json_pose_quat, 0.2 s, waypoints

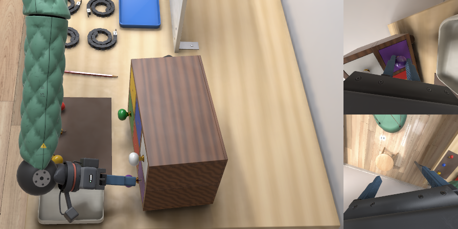R 541 48 400, 0 0 -100, 0 100 0, 110. L 983 462 72, 45 84 -31, -58 1 -81, 28. Camera 1497 42 1222, -42 43 -80, 61 79 10
{"right": {"position": [0.541, 0.048, 0.400], "rotation": [0.001, 0.000, -1.000, 0.001], "gripper": 0.110}, "left": {"position": [0.983, 0.462, 0.072], "rotation": [0.586, -0.705, 0.399, 0.016], "gripper": 0.028}}

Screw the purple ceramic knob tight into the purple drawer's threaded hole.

{"right": {"position": [0.541, 0.047, 0.400], "rotation": [0.000, 0.000, -1.000, 0.001]}, "left": {"position": [0.984, 0.462, 0.072], "rotation": [0.576, -0.774, 0.238, -0.114], "gripper": 0.043}}
